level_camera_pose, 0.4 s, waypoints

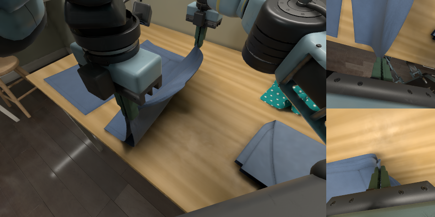R 136 287 547, 0 100 0, 80 0 -60, 4. L -61 215 165, -1 100 0, 83 0 -56, 3. Base. Head -14 52. Camera 1171, 0 78 62, 100 0 0
R534572387500600500580500440004 L485554291499600500583500444003 B500500500 E500500

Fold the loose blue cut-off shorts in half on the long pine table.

R534572387500600500580500439003 L485554291499600499583500444002 B500501500
